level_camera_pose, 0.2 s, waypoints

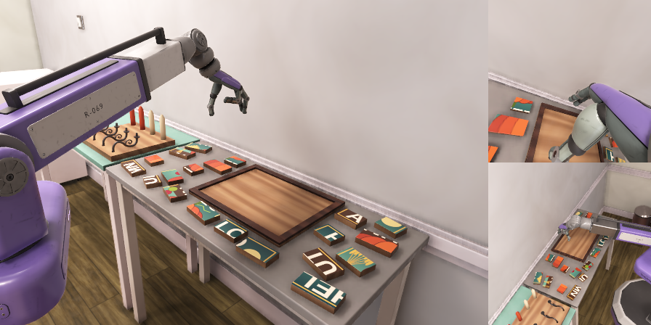R -44 289 1075, 0 100 0, 92 0 38, 90, tips 15 -5 122, 24 99 120, 6 100 123, -9 32 79, -19 32 71. Base. Camera 1258, 1 40 92, 100 -2 0
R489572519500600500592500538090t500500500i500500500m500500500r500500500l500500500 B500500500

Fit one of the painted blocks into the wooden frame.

R505581499500600500592500538061t500514500i500486502m500486500r500500499
